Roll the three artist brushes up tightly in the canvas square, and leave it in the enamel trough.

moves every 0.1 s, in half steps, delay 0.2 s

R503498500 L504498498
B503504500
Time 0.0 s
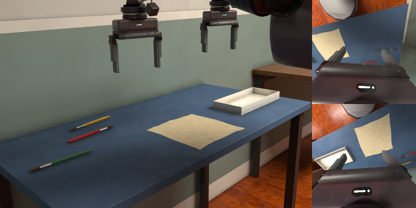C516 R554537542500600500411500454110e624430522 L487539475500600500411500454110e499451403

B510515500
B519528500
B526537499
B530541499
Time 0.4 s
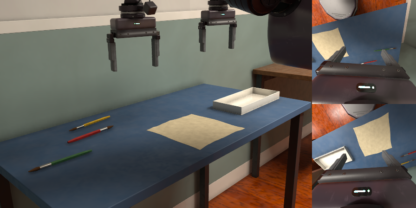C516 R548537542500600500411499454110e616430523 L482538476499600500411499454110e492451405

B528540500
B522532500
B513519500
hold
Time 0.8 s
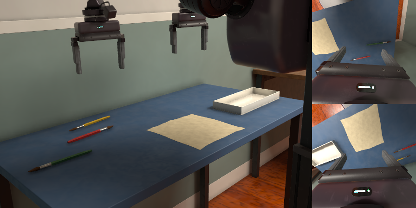C516 R524538546501600499411501454110e596430526 L457540479501600500411501454110e471451407

L517490498
R511498499
hold
hold
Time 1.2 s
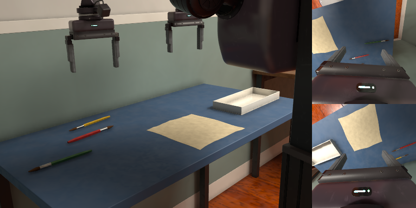C516 R527536545500600500411500454110e596430526 L459538479499600500411499454110e470451407

hold
hold
hold
hold
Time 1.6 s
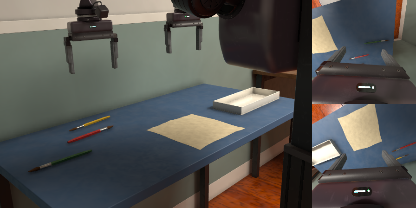C516 R524537546501600500411501454110e594430526 L456539479501600500411500454110e469451408

hold
hold
L496502499
L494502498503502500500
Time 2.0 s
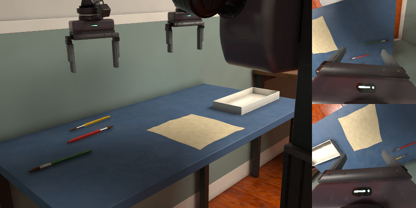C516 R525537546500600500411500454110e595430526 L457539479500600500411500454110e470451408

L491502498505502496500
L487504497507504498500e493522487
L480508497510506497500e491530485
L474514498511508496500e489534484
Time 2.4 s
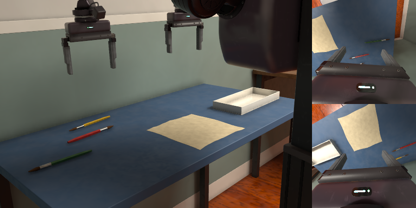C516 R525537546500600500411500454110e595430526 L454540479502600504410504456110e469454406

L471518498511508496500e488538483
L470524497511510496500e487544485
L471532498512514497500e485550486
L472538501512518497500e484554488
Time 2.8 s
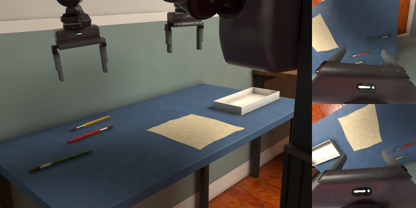C516 R524537546500600500411500454110e595430526 L448544479506599511408510462110e467462401

L473544502512520497500e481558498
L476550504512524497500e481562498
L480556510511528499500e478562508
L483560512507530501500e476560514
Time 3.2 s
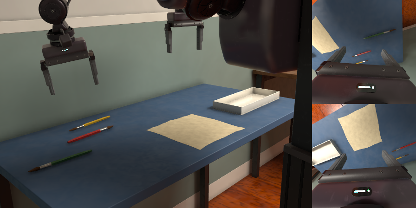C516 R524537546500600500411500454110e595430526 L441554479512597520404516479110e464474399

L486562515506532502500e476554524
L490562520505536504500e474550530
L491560521504538505500e476544537
L490556520501540508500
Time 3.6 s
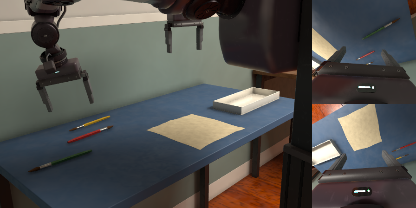C516 R524537546500600500411500454110e595430526 L437569483517596521401516504110e459486404

L489552517500542510500
L486544517499542512500e481528544
Re490500503 L482538514497542513500e480512548
L476530514496540515500e482506546
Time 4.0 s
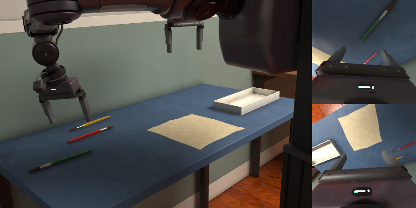C516 R524537546500600500411500454110e595430526 L434580487516597516407510535110e455493413

L467524513494544518500e482500549
L465518509491542518500e482494552
L468510505492532514500e486494545
L472504501493526512500e491494534
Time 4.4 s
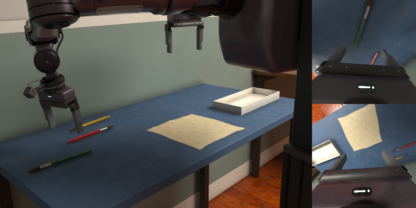C516 R524537546500600500411500454110e595430526 L428586490509599508421503561110e452493422

L476500499493522512500e495492526
L480498500494518511500e493492525
L484496501495512506500e494492524
L490496500498506503500e499496517
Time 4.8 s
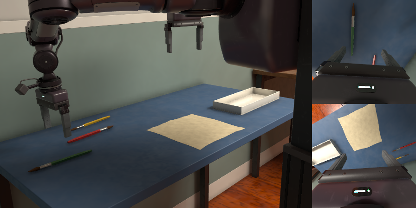C516 R524537545500600500411500454110e595430526 L421587491501600501433500574110e450491427

L498498499499502502500
L503498500
hold
hold
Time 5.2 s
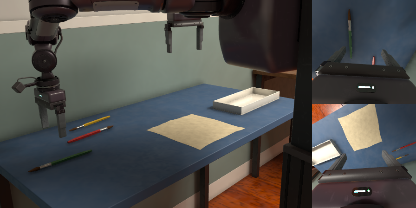C516 R524537546500600500411500454110e595430526 L420587491500600500434500576110e450491429

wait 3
L505496496
hold
L504496498
hold
hold
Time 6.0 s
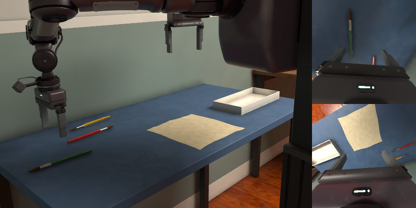C516 R524537546500600500411500454110e595430526 L421587490501600500434500575110e450491428

R516508499496508505460 L506492492502502501460
R531518499491520508460 L512488481502502501460
R556534500482536516460 L520480468499500502460
R576548501474548520500 L526474457499500502460
R590558502466556521500 L528480454500500500460
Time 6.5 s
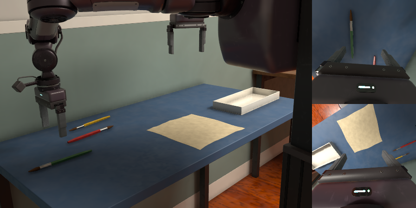C516 R528540546496600495407494464110e604431534 L422585488500600500435500576100e451491423

R593560501461560520460 L524492456500500500460
R588560498456558517460 L516506469500500500466
R585558498455554513460e637600556 L509518482
R586560501453552509469e649628540 L503520492
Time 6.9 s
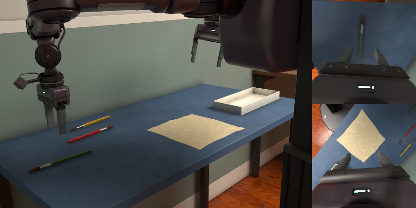C516 R548553546474593476404476510069e632444551 L427582479499600500435499576053e455492413

R592562503448552508500e648640511 L501514498
R590562502448548505500e628628486 L503506500
R584564500449542503500e595612473
R564562499459532501500e557584479
